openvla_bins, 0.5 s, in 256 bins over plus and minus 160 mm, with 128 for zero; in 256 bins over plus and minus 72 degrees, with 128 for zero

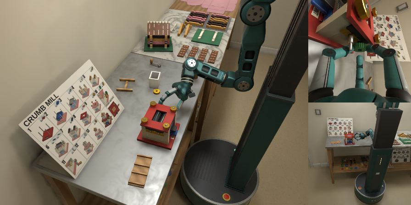R 39 14 1083, -78 61 -16, -62 -79 2, 28, tips 0 -26 152, 23 13 152, -13 7 148. Base. Camera 1700, 0 -72 -69

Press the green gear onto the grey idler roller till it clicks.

128 129 127 128 128 128 22 128 129 128 128 128 128 128 128 128 128 128 128
